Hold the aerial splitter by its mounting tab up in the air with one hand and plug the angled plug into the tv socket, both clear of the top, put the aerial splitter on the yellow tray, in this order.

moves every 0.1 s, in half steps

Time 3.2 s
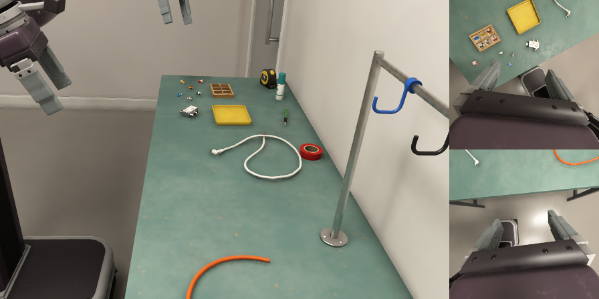C529 R434573421542590511518503402094e394459443 L470575590526590466448484416094e417468595

R498498502 L498498502
R498502502 L498502502
R498512500e500514500 L498514500e500514500
R498528500e500530500 L498528500e498530500
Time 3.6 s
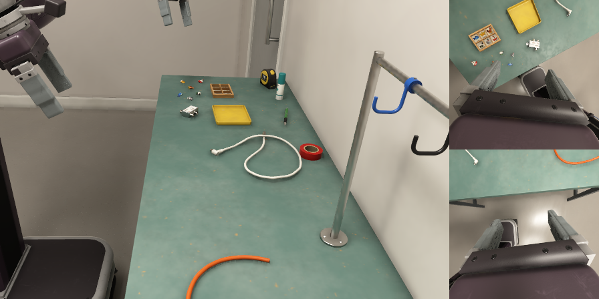C529 R434574421542590511518503402094e394461443 L470577590526590466448484416094e417469596

R498540502e500542500 L498540500e500542500
R498550502e502548496 L498548502e504548502
R498552502e502550496 L498552502e504550502
R498548500e500548498 L498548500e502548500
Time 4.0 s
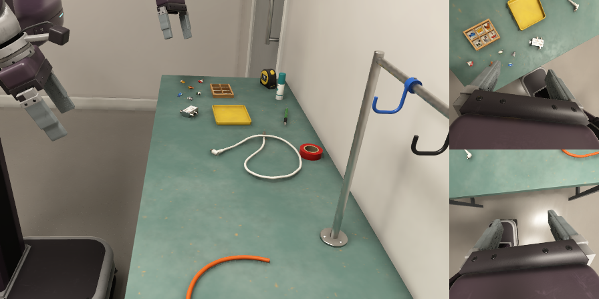C529 R434586421542590511518504402094e395471442 L470589590526590466448483416094e418479596

R498540500e498544502 L498542500e500544500
R498540500e500544502 L496542502e500544500
R498542502e500544500 L496544502e500544500
R498542502e500544500 L498542500e500544500
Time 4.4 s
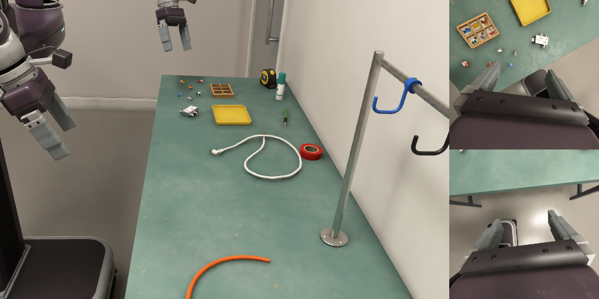C529 R434594421542590511518503402094e395481442 L469597590526590466448483416094e418489596

R498540500e498542502 L498538500e498542500
R498540500e500542500 L498540500e498542500
R498538502e500540502 L498538502e498540500
R498528502e495532506 L498528502e494534497
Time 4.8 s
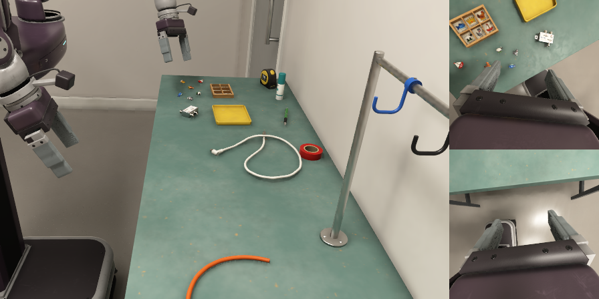C529 R434604421542590511518503402094e395490443 L470607590526590466448483416094e418498596

R498512500e495518506 L498512502
hold
hold
hold
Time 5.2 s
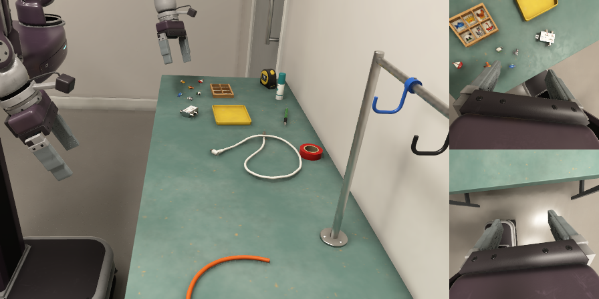C529 R434605421542590511518503402094e394492443 L470608590526590466448483416094e417500595

R498500502
L498500500
R503502508496488502500 L500502498502506500500
R512504518489470507496 L503506492504512498494
R523508529481452510500 L507510489506520499500
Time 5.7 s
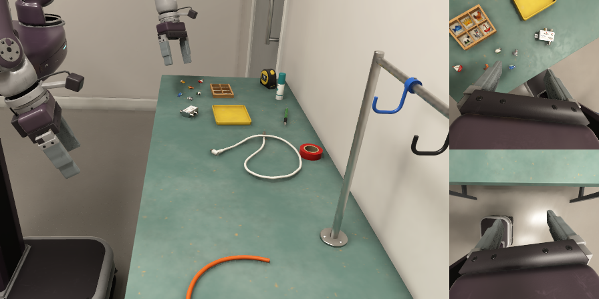C529 R436606424537592512532499405090e396492444 L470609588524591466442485420088e418501595

R530512536475440511497 L510512485508526499497
R536512540473430511500 L510514483510530499500
R538512541471426511497 L510514483510532499496
R538512541469424508500 L510514483510532499500
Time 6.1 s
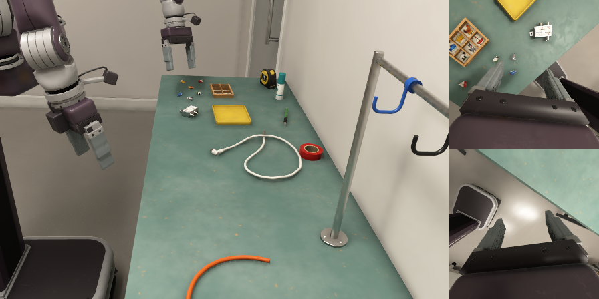C529 R444609432524597507576486436084e405492450 L473612585517593468425491434081e422503592

R539510543469424506496 L510512481510532497496
R541510545471422503500 L508514481510532497500
R545512543472422501497 L510514483510532499496
R549512544472424499500 L510514483510532499500
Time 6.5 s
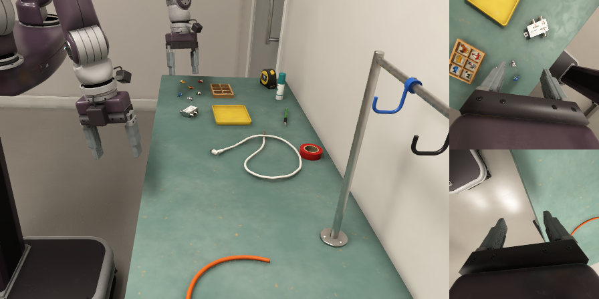C529 R454612442519598497598481493077e415493457 L476615581511595472412496454073e426507589

R551512548472424495496 L512514481510532499497
R553512550475422491500 L512514483510532497500
R556510553477422489496 L510512483510532497496
R560510555477422487500 L510512483510532499500
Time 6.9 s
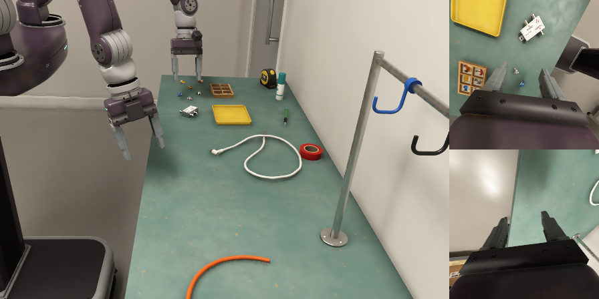C529 R465615451527596492587480545069e421497465 L478618577506597477404500473066e430510585

R562510559480422486496 L512512483512532499496
R565512564484422482500 L512514483512534497500
R565512566486422478495 L510512483510532497496
R564510570489422477500e459586521 L510512483510532499500e509510489
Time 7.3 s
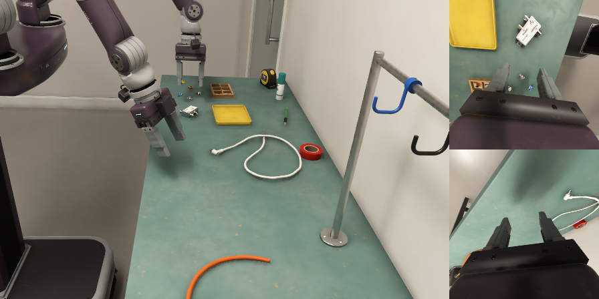C529 R481619466543590500537482591060e413512473 L481621573502599485400502501058e433513580

R566510570491424475496 L512514483510532499496
R570512573495424473500e512564503 L516514484510530499500e512512487
R570512575497422471495 L516512482510532497497
R568512574497422470500e541558497 L514514483510532497500e510510487
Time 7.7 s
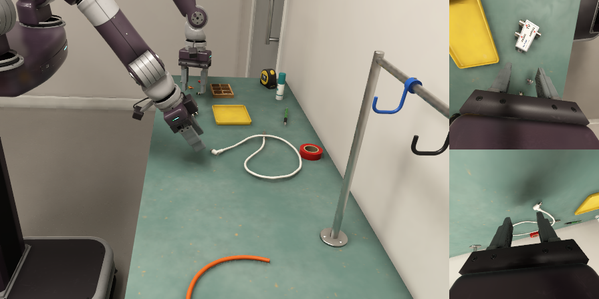C529 R494622480551583520486486598051e415526475 L484624569500600491403502522051e437517575

R564510574498424468497 L512512483510532499497
R557506565500432468500e553548494 L510512485510528499500
R546506554501444472500e553538492 L508510487508524499500
R532502536500462480500 L505506491506516499500
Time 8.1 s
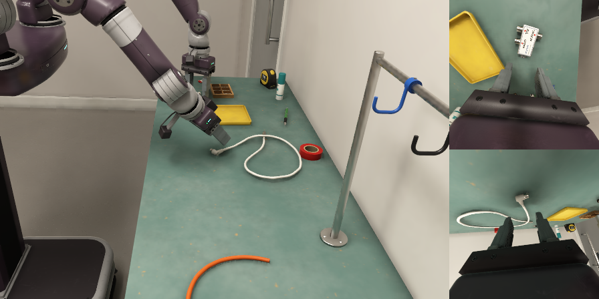C529 R508625495551573546435497576048e426536474 L487628566500600499410500544048e439520571

R516498518499478488500 L500502496504508498500
R507492507501490492500 L500496500
L496498502500502500500
hold
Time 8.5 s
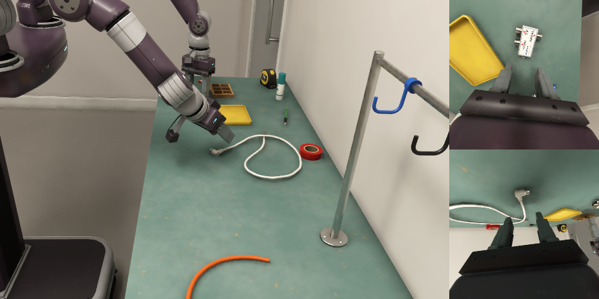C529 R509625497550571550430500571048e428539474 L487628565500600500412500547048e439521570

L500500500
hold
hold
hold
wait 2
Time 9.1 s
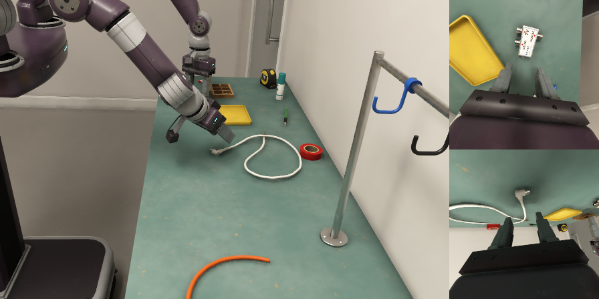C529 R509625497551571550430500571048e428539474 L488628565500600500412500547048e439521570

R496496502 L496496502
hold
hold
hold
hold
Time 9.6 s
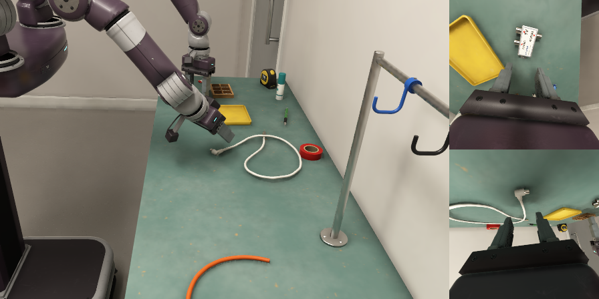C529 R509624497551571550430500571048e427538474 L487628565500600500412500547048e439521570

R500510502500502500492 L498510498500500500490
R502522504500502500480 L498522496500502500475
R504530504500504500500 L501532494
R502534502500504500494 L499534494498502500496
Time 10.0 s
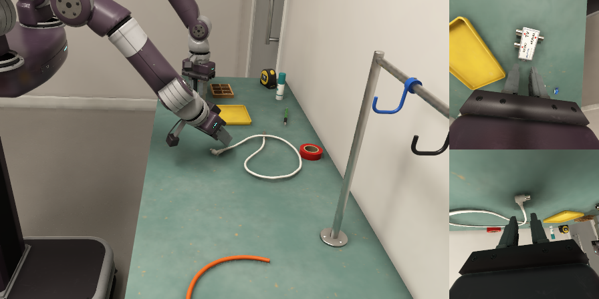C529 R510629497551571549431500572028e429542475 L488632564500600500412500547023e440524569

R500530502 L496530496
R498524500 L496522498
R496516500 L496514498
R496510500 L496510498
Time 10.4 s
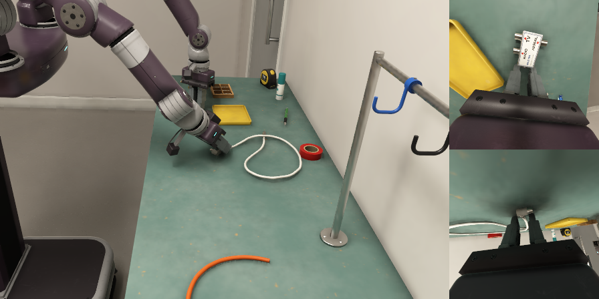C529 R510635498551571549432500573022e429547475 L487637564500600500412500548019e442528569

R498506500 L498506498
R500504500 L498502500
L498504500
hold
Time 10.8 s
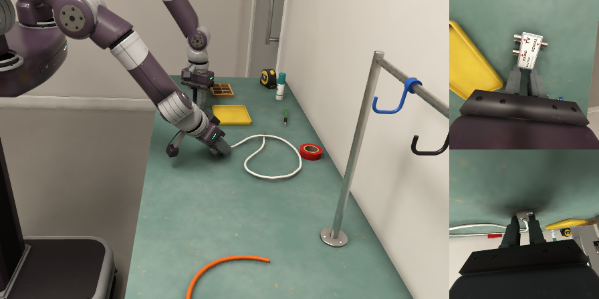C529 R510635497552570548432500573021e430548475 L487638563501600500412501548019e442529569

hold
R498502500500500502494 L498500500500502502497
R498498500500500502479 L500498500500502502481
R498498502500500500500
L498498500
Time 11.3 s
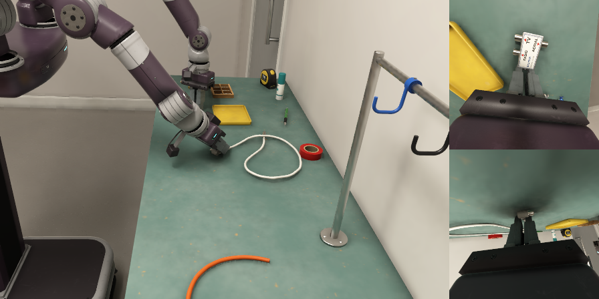C529 R510635497552571548432500573009e430547475 L487638563500600500413500548011e442529569

hold
hold
hold
hold
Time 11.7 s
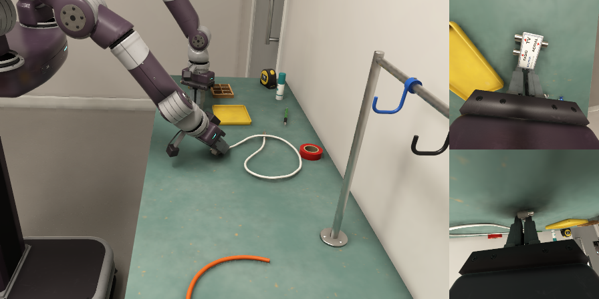C529 R510635497552571548432500573009e429547475 L487638563500600500413500548012e442529569

hold
hold
hold
hold
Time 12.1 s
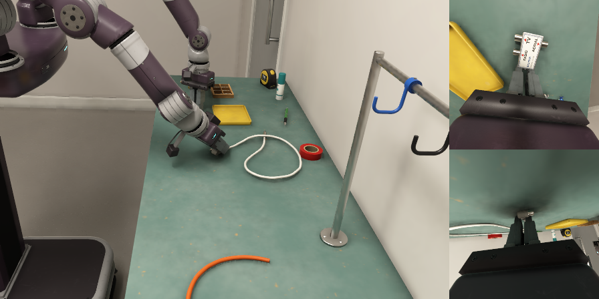C529 R510635497552571548432500573009e429547475 L487638563500600500413500549012e442529569

hold
hold
R498484500 L498484498
R496468502500498500500 L498470496
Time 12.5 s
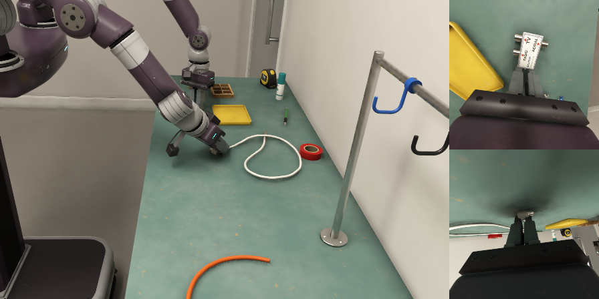C529 R510634497552571548432500573009e429546475 L487637563500600499413500549012e441528569

R491452509500492496500 L496460485494498499500
R484442516501486492500 L491458471486498500500
R472434531502474486500e482458502 L488462444474496501500e498486502
R461430544502464480500e484452502 L487468420462496502500e488486499
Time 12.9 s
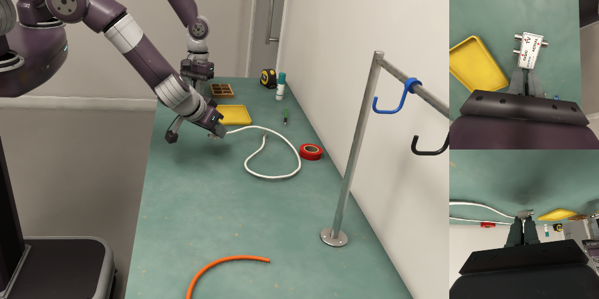C529 R508625500551568552427503568009e425538475 L486630558500600493412503547012e439522568

R454428551505458474500e486450500 L485472402454496501500e488494497
R450430553505454470500e490452501 L484476395450494500500e492502499
R450440549505460472500 L484476397452494498500
R453454543505468476500 L486478408454496499500
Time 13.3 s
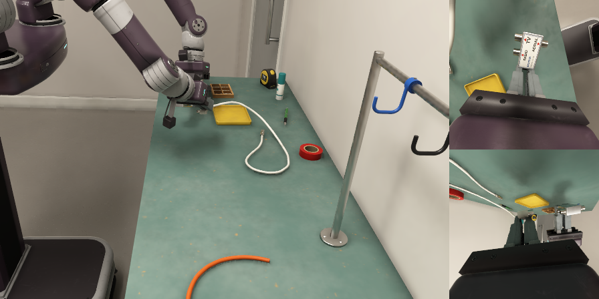C529 R498610510546558567412518544009e421528476 L483625538500593462410516540012e437521566

R458474531504478484500 L490482432464496500500
R463490522503488492500 L493488457476496499500
R472498515 L495492477486498500500
R481500510 L495496491
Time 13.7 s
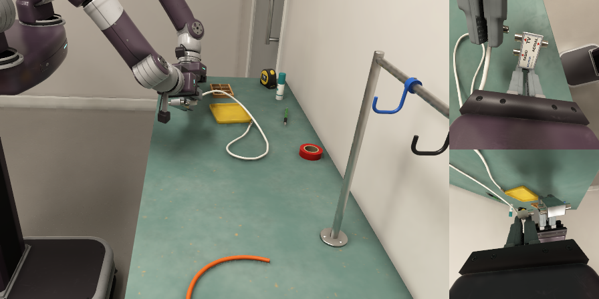C529 R490606516542553574409526533009e417527477 L481622525501582443409524533012e436522566

R487500505
hold
Re535476496
R498498502 L498498500
Re535476496
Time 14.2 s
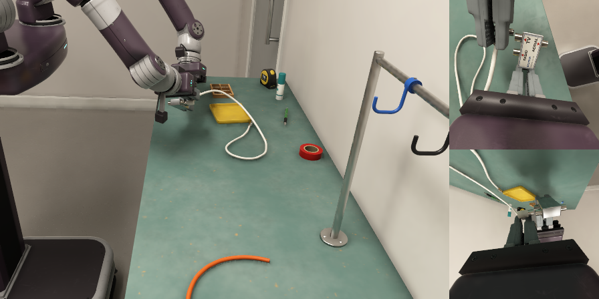C529 R488606517542552574409526533009e416526477 L481622524501581442409524533012e436523566

Re535476496
Re535476496
Re535476496
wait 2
R500498504500500498500
R499496506500500496500
R497496506e506494503 Le500502500
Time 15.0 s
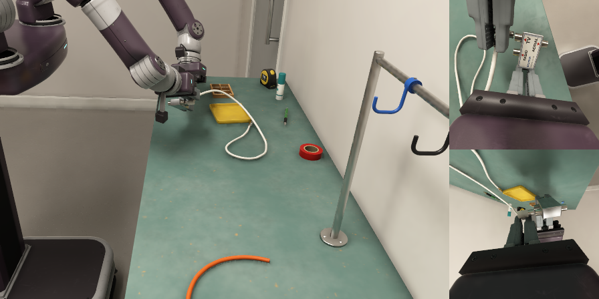C529 R489606517542552574409527533009e416527478 L481622524501582442409524533012e436523566

R495498506500502498500e508490503 Le498502500
R494500503498502498500e504492502 Le498502500
R492500503
R490498503500502496500e498496502 Le498502500
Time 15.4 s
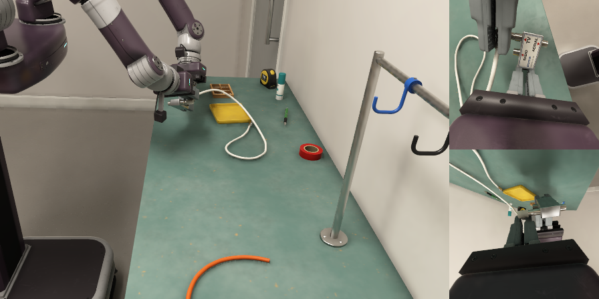C529 R488606518544552573410528534009e416525478 L481622524501582442409524533012e436523566

R490498503501504494500
R488500503499506492500
R485500504499506492500
R487502505494508495500
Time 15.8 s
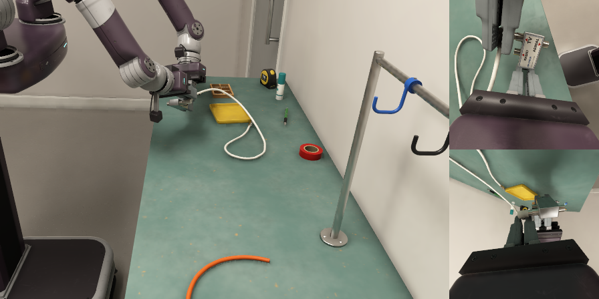C529 R486606518550550571414534537009e414524479 L481622524500582442409524534012e436523566

R489504505488508499500
R491508505481510506500
R493510505474512513500
R496510504472512515500
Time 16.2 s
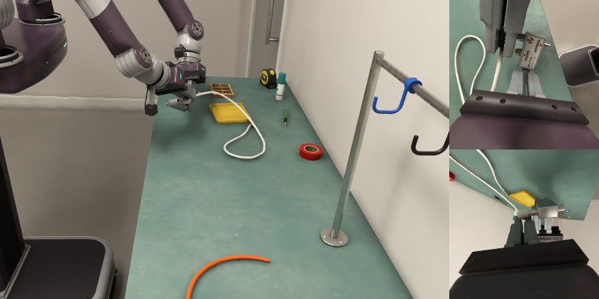C529 R486607519553560560415537539008e411519482 L481622525500582442409524534012e436523566

R498508502472510515500
R500506502480506514500
R504504500488500513500
R504502498495498509500
